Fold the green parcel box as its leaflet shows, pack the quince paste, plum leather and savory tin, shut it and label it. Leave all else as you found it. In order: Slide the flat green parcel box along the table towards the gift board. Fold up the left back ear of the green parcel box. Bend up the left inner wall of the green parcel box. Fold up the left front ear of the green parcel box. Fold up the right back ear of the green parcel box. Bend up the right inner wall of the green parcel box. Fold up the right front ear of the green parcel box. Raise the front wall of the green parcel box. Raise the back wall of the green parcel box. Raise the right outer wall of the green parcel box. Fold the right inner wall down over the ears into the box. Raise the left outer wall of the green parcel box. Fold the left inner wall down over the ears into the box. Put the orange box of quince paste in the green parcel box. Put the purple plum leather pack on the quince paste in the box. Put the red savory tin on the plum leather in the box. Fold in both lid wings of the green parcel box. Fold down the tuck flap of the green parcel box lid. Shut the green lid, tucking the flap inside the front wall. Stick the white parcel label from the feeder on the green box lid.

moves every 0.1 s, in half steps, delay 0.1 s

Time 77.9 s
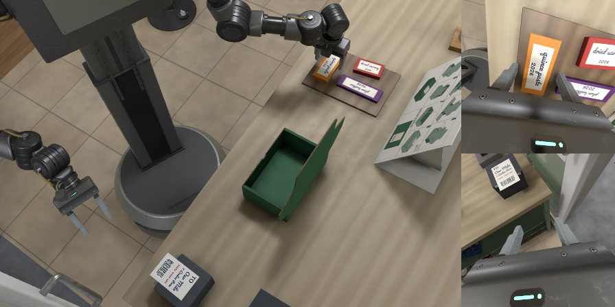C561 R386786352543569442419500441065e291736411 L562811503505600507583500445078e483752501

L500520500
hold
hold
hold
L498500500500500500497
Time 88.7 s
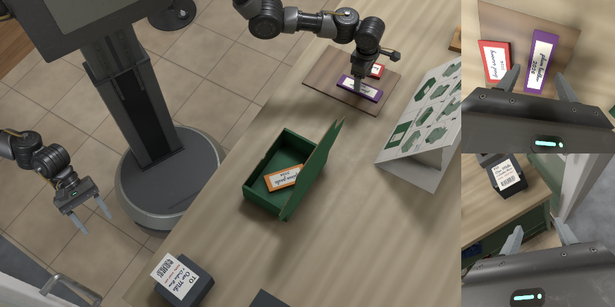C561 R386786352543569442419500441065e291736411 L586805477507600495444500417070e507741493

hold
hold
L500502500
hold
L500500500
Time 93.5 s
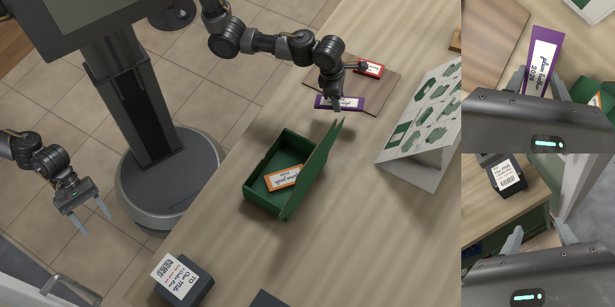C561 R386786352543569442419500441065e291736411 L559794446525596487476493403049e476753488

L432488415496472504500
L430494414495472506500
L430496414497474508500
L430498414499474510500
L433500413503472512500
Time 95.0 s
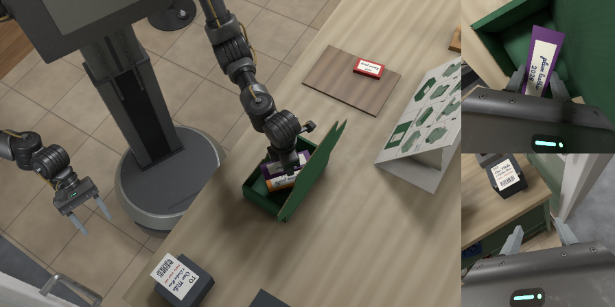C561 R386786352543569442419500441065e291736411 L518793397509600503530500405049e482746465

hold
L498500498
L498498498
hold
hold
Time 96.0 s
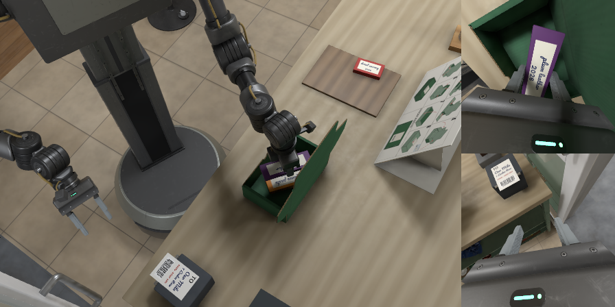C561 R386786352543569442419500441065e291736411 L518795396509600502529500404049e482746465

L502582496
L500578498
L500556500
L498532500
L500512500
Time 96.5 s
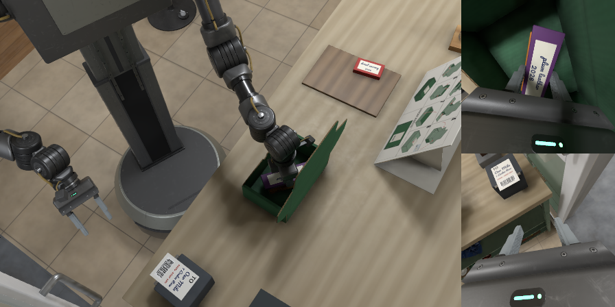C561 R386786352543569442419500441065e291736411 L518811395508600502527500404049e478746462

L502504500500500500516
L502502500
hold
hold
hold
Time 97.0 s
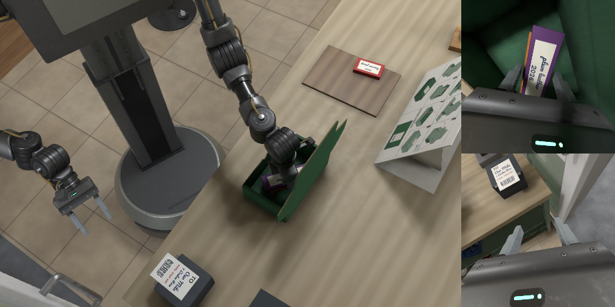C561 R386786352543569442419500441065e291736411 L518812395508600502527500404065e478746462

L500500502
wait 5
L500498502
hold
L502500502
hold
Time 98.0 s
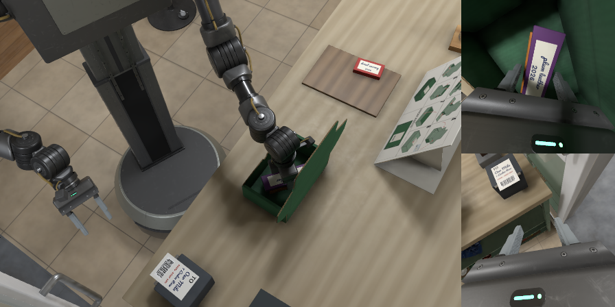C561 R386786352543569442419500441065e291736411 L518812396508600502527500404065e478746462

hold
hold
L500480500
L500456500
L500424500
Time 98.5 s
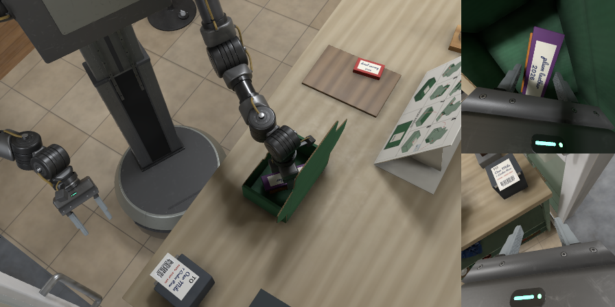C561 R386786352543569442419500441065e291736411 L519808396509600502527500404065e479746463

L503408506500502500513
L526428537497508494500
L551466572493514487500
L567492595491518485500
L572494598491520485500
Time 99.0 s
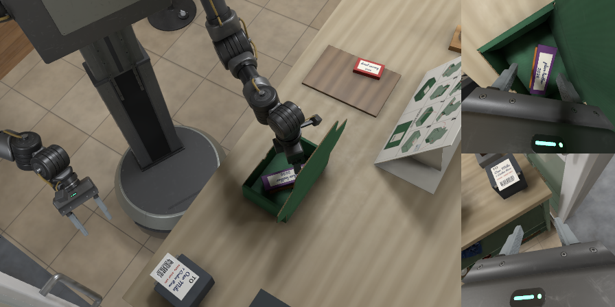C561 R386786352543569442419500441065e291736411 L527794407515599497519494402078e483749476

L573496596491520485500
L571496594493520485500
L567500591497520488500
L569500594499520490500
L571504594501518492500
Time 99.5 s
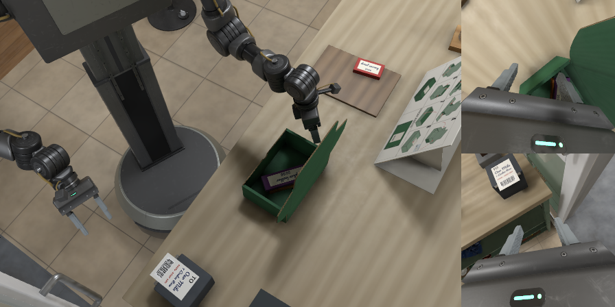C561 R386786352543569442419500441065e291736411 L545793430524596488500488401078e477753490

L571506594503518494500
L571508594504518496500
L569508594504520498500
L569510594506520501500
L569512594506520503500
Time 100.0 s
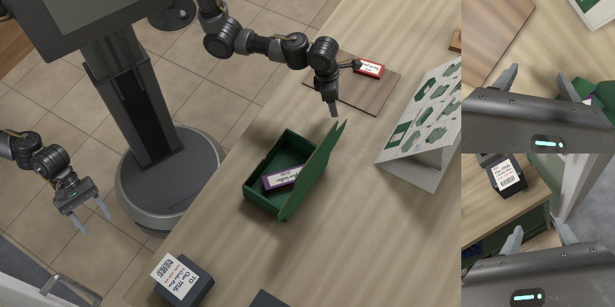C561 R386786352543569442419500441065e291736411 L563795453524596486483490402078e476753486

L571514594508518503500
L571514594510518505500
L571514594511518507500
L571514594511520509500
L569516594511520511500
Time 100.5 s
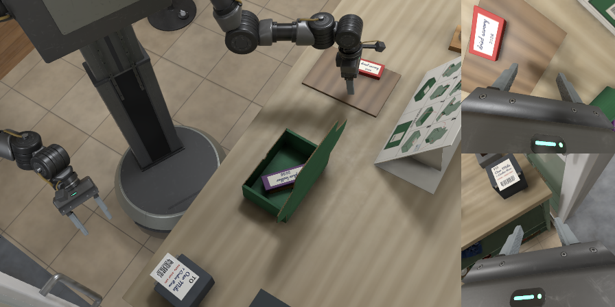C561 R386786352543569442419500441065e291736411 L580799476517598490467496406078e494747489

L569516592511518513500
L569520592511514511500e600442563
L564522585509510509500
L540516556504506504500
hold
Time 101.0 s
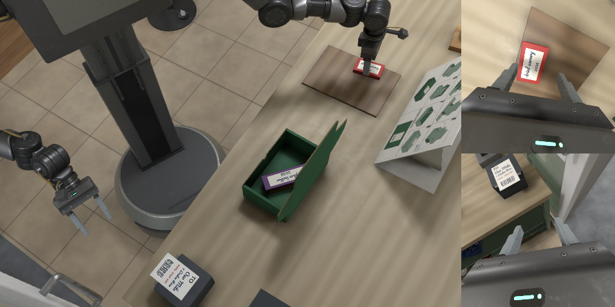C561 R386786352543569442419500441065e291736411 L597804497508600496457500410078e517734502

L498500502
hold
hold
hold
hold
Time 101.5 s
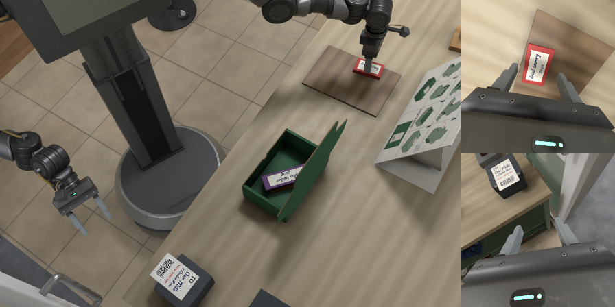C561 R386786352543569442419500441065e291736411 L596804497508600496457500410078e517734502

L500504500
hold
hold
hold
hold
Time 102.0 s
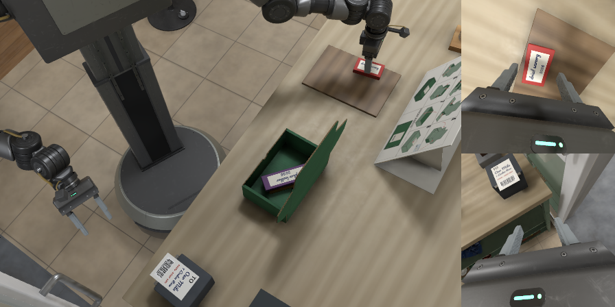C561 R386786352543569442419500441065e291736411 L596804497508600496457500410078e517734502

hold
L500518502
L502534504502502500500
L502546504
L502544502
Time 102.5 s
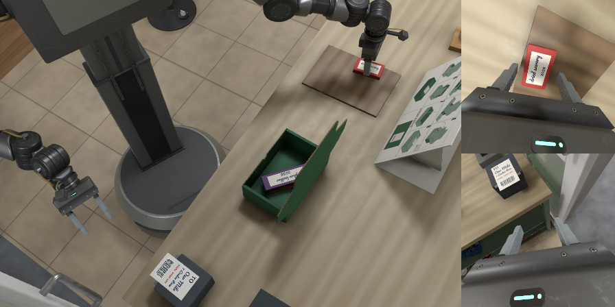C561 R386786352543569442419500441065e291736411 L597810498508600497456501410078e519732503

L500534500
L500518500
L500506500
hold
hold
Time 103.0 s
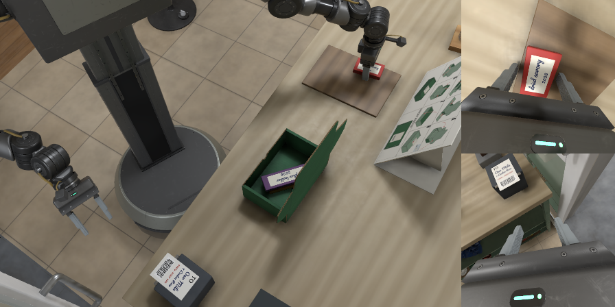C561 R386786352543569442419500441065e291736411 L597815498508600497456501410078e521730503

L500500500500500500497
L500500500500500500496
hold
L500500500500500500497
hold
L500498500500500500497
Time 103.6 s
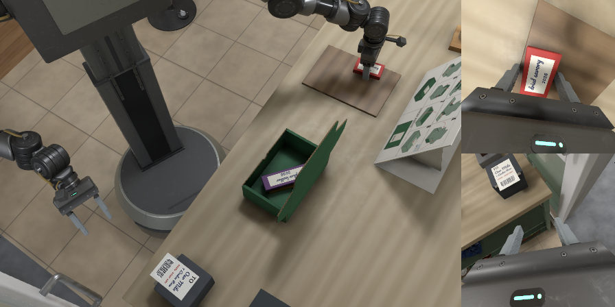C561 R386786352543569442419500441065e291736411 L597815498508600497456501410071e521730503

hold
L500500500500500500497
hold
L500500500500500500497
hold
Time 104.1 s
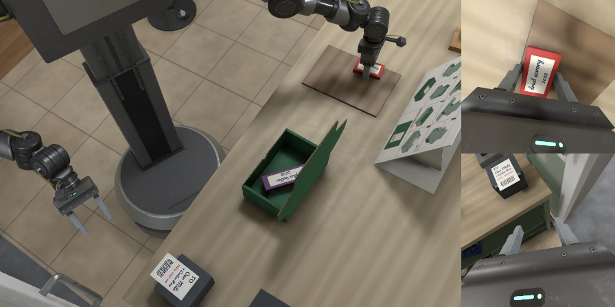C561 R386786352543569442419500441065e291736411 L597815498508600497456501410062e521730503

L500500500500500500497
hold
L500500500500500500497
hold
hold
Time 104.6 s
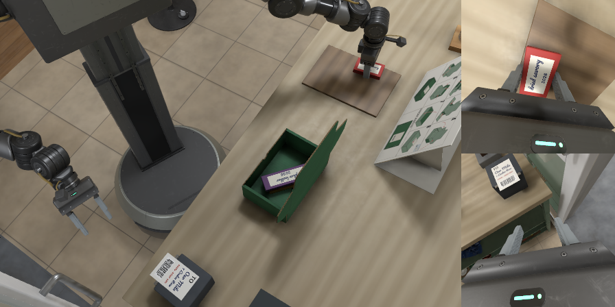C561 R386786352543569442419500441065e291736411 L597815498508600497456501410058e521730502

L498496500
L498486500
L496470496498500500500
L484450476496500498500
L466438454497502494500
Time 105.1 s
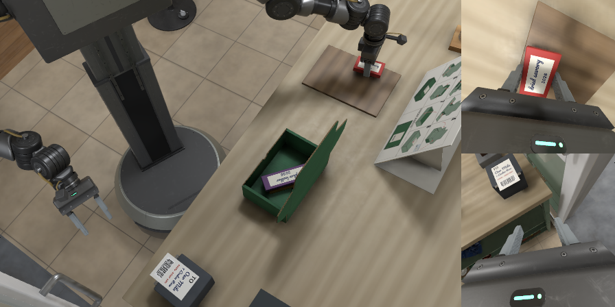C561 R386786352543569442419500441065e291736411 L596810496509600495456500410058e517734502

L447446432495504489500
L438460421491504487500
L433472413489504487500
L433474413491504489500
L435476413493506489500
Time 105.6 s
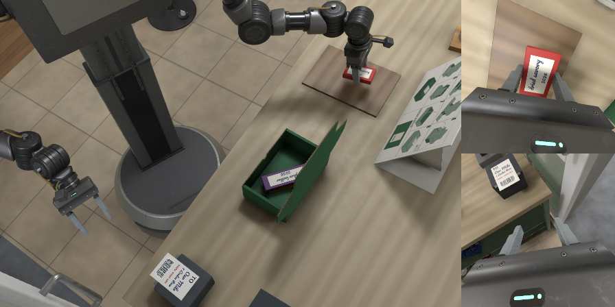C561 R386786352543569442419500441065e291736411 L581799477518598489453499412058e494747490

L435476413493506491500
L435476413495506491500
L433476413495504493500
L433480411496504496500
L435484411498504498500
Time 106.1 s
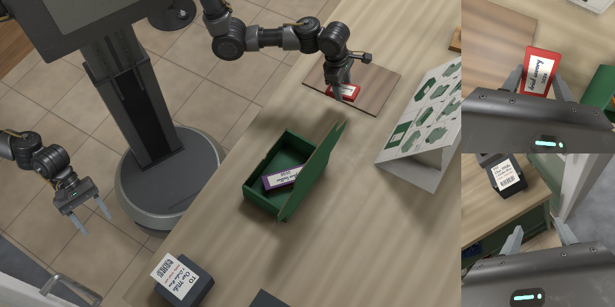C561 R386786352543569442419500441065e291736411 L564793456524596484449498414058e477752483

L435490413500506500500
L433494413500506500500
L433498413502506502500
L433498413
L435498411504504504500
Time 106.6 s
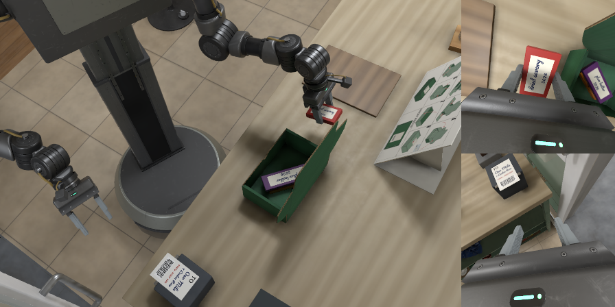C561 R386786352543569442419500441065e291736411 L547792434523596484446499416058e472754487

L435500411505506507500
L435502411507506511500
L433504411507506513500
L431504410509504515500
L433504411511504515500
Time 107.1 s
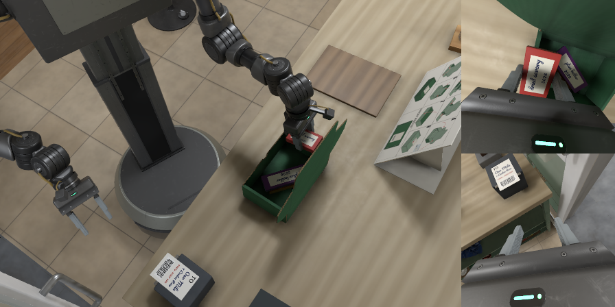C561 R386786352543569442419500441065e291736411 L530793412515598490442500418058e475752479

L433502411509504513500
L438502417507504511500
L459500446
L484500478
L498500500500500502500
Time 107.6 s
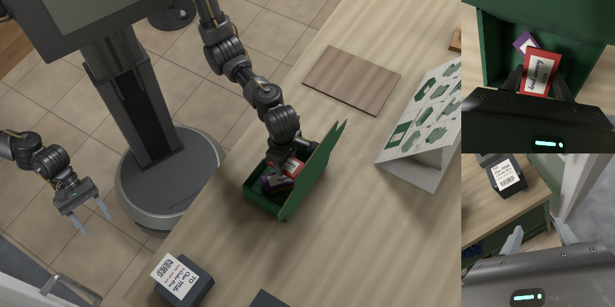C561 R386786352543570442419500441065e291736411 L517793396508600495440500420058e476748467

hold
hold
L500526500
L500552500
L500568502
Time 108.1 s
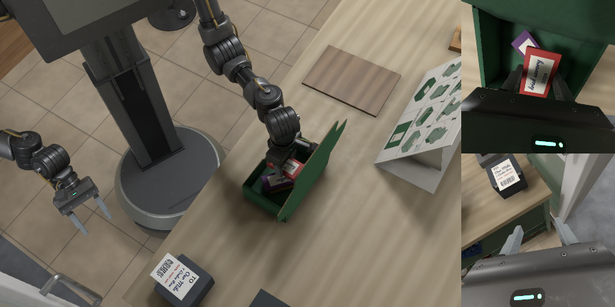C561 R386786352543569442419500441065e291736411 L517798397507600495440500420058e476748467

L502564502
L502548502
L500528500
L500512498
L498506500500500500516
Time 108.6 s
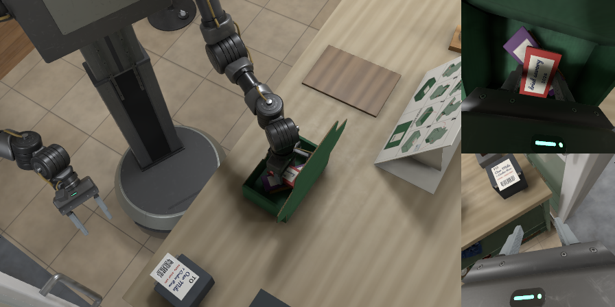C561 R386786352543569442419500441065e291736411 L518809397507600495440500420058e478748468

L500502500
hold
hold
hold
hold
hold
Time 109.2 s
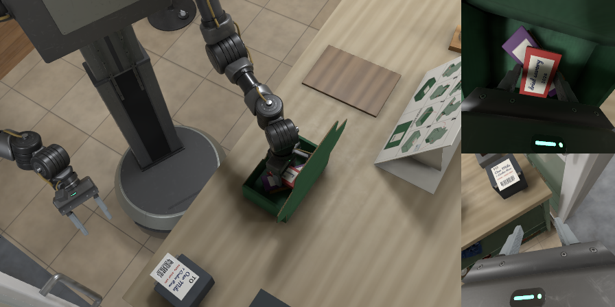C561 R386786352543569442419500441065e291736411 L518809397507600495440500420074e478748468

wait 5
L500498500
hold
hold
hold
L500480500
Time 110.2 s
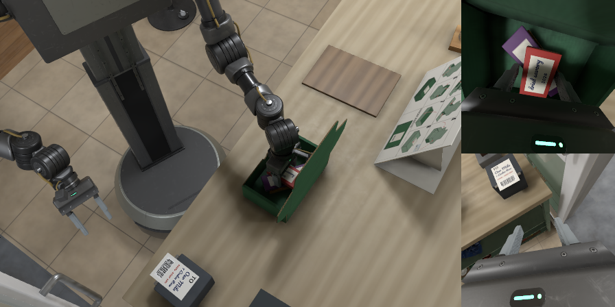C561 R386786352543569442419500441065e291736411 L518809397507600495440500420074e478748468

L500458500
L500434500
L498428500
L500448500
hold
